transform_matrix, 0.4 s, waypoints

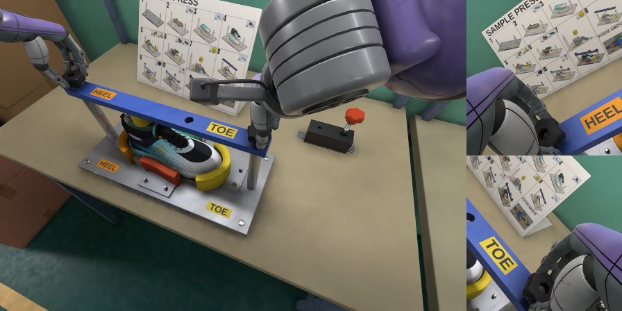R 406 -45 220, -1 0 -100, 100 -3 -1, 31, tips 14 24 124, 22 71 125, 4 70 125, -13 65 122. L 563 341 221, 0 0 -100, -95 32 0, 32, tips 15 -23 124, 21 -71 126, 3 -70 125, -12 -63 122. Base. Head 0 54. Camera 162 0 492, 58 0 -81, 0 -100 0
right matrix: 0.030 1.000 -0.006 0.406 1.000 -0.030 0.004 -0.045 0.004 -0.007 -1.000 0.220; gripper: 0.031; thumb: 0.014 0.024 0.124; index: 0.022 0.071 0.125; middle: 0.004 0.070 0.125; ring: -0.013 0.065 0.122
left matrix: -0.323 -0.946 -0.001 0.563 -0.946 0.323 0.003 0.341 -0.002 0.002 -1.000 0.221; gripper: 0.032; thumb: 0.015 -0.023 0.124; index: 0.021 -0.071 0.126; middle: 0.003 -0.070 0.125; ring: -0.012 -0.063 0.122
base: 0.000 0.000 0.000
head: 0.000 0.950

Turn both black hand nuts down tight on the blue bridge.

right matrix: 0.782 0.623 0.000 0.408 0.623 -0.782 -0.003 -0.045 -0.001 0.002 -1.000 0.221; gripper: 0.017; thumb: 0.021 0.059 0.111; index: 0.020 0.050 0.119; middle: 0.004 0.059 0.121
left matrix: -0.817 -0.577 0.000 0.563 -0.577 0.817 0.001 0.341 -0.001 0.001 -1.000 0.222; gripper: 0.018; thumb: 0.018 -0.055 0.113; index: 0.020 -0.048 0.118; middle: 0.004 -0.059 0.121
